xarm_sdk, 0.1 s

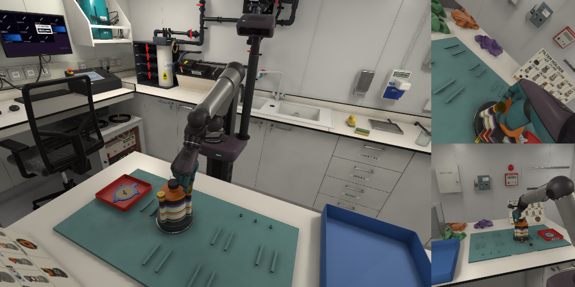R 608 174 183, 0 0 -100, 99 13 0, 10, tips 15 30 124, 16 65 125, 7 45 63, -10 42 56, -22 42 51. Base. Camera 1087 473 661, -81 -35 -47, -43 90 6
arm.set_servo_cartesian([608.1, 174.1, 182.7, 179.7, 0.2, 97.5])
arm.set_gripper_position(89)
arm.move_thumb(14.6, 29.8, 123.8)
arm.move_index(15.8, 64.9, 124.5)
arm.move_middle(6.7, 44.8, 63.1)
arm.move_ring(-10.1, 42.0, 56.1)
arm.move_little(-21.8, 41.6, 51.0)
base.move(0.0, 0.0, 0.0)

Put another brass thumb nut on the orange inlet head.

arm.set_servo_cartesian([608.3, 173.9, 182.6, 179.7, 0.3, 97.3])
arm.set_gripper_position(0)
arm.move_thumb(14.7, 30.8, 123.8)
arm.move_index(15.8, 63.9, 124.5)
arm.move_ring(-10.6, 41.6, 56.6)
arm.move_little(-21.2, 40.8, 51.6)
base.move(0.1, 0.1, 0.0)
